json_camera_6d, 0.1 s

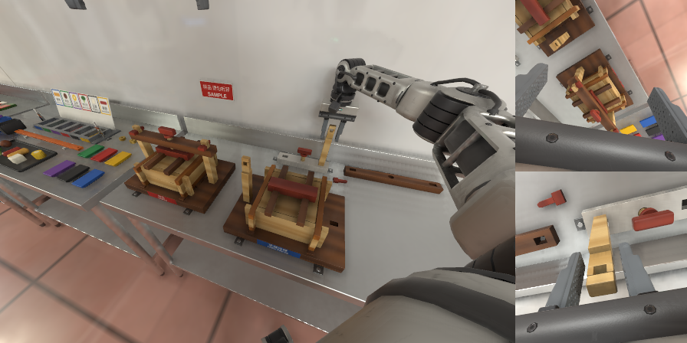R 260 -128 643, 0 75 66, -94 -22 24, 39. L -119 -184 185, 0 74 67, -91 28 -32, 110. Base. Head -25 42. Camera 490, 0 -74 -67
{"right": {"position": [0.260, -0.128, 0.643], "rotation": [-0.329, 0.627, -0.706, -0.944, -0.221, 0.244], "gripper": 0.039}, "left": {"position": [-0.119, -0.184, 0.185], "rotation": [0.425, 0.604, -0.674, -0.905, 0.284, -0.316], "gripper": 0.110}, "base": [0.000, 0.000, 0.000], "head": [-0.438, 0.732]}

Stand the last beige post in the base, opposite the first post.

{"right": {"position": [0.260, -0.128, 0.643], "rotation": [-0.329, 0.627, -0.706, -0.944, -0.221, 0.244], "gripper": 0.000}, "left": {"position": [-0.119, -0.184, 0.185], "rotation": [0.425, 0.604, -0.674, -0.905, 0.284, -0.316], "gripper": 0.110}, "base": [0.000, 0.000, 0.000], "head": [-0.437, 0.732]}
